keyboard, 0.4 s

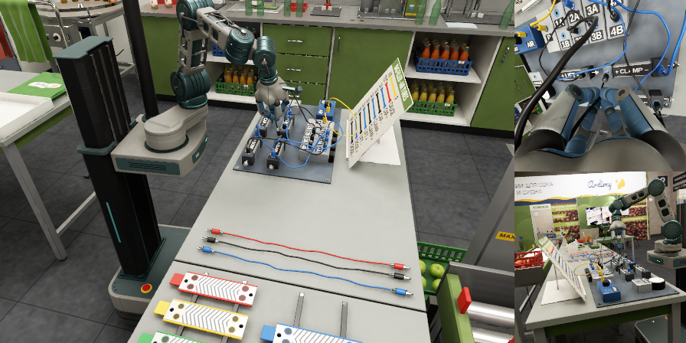R 58 576 1137, 15 93 33, -92 26 -30, 3, tips 0 -12 159, 10 0 160, 0 11 160, -8 0 160. Base. Camera 1584, 0 59 81, 100 1 0

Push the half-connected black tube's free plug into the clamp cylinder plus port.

> f2 x3
